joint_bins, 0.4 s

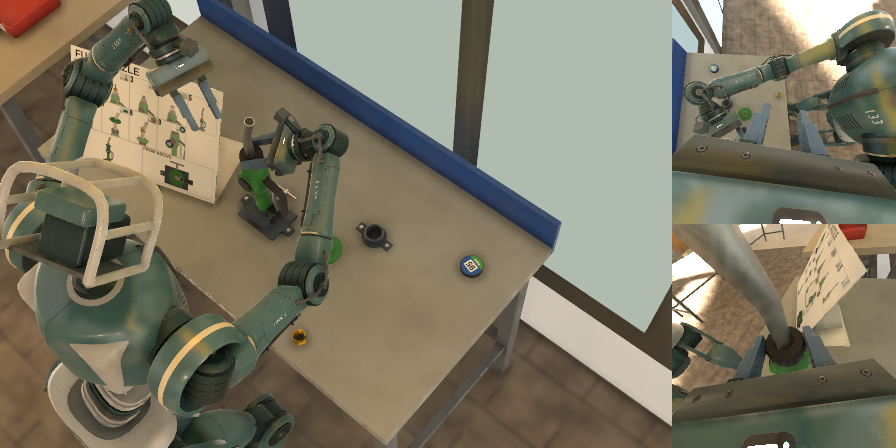R joints 61 -6 -32 55 -89 96 -70, 485 121 263, -43 79 -43, 88 48 1, 51. L joints 103 30 -48 86 -51 102 -24, 373 66 547, -18 -65 -74, -97 25 2, 38. Torso joints 343. Base. Camera -149 -858 1826, 34 39 -86, 66 -74 -8

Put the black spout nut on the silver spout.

84 149 128 223 76 70 217 96 128 128 128 127 128 128 128 88 128 128 128 128
